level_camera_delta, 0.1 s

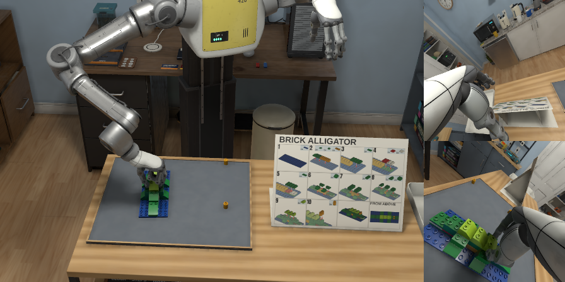R -190 1148 1348, 1 100 -1, 100 -1 4, 13, tips 15 30 133, 16 72 135, 7 48 68, -11 46 60. L 325 670 1412, 0 100 0, -36 0 93, 104, tips 9 10 133, 25 -112 135, 6 -113 135, -11 -113 131. Base. Camera 1222, 0 58 81, 100 -1 0

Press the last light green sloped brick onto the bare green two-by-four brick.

R499500501500500500487t500499500i500501500m500500500r500499501 L500500500 B500500500
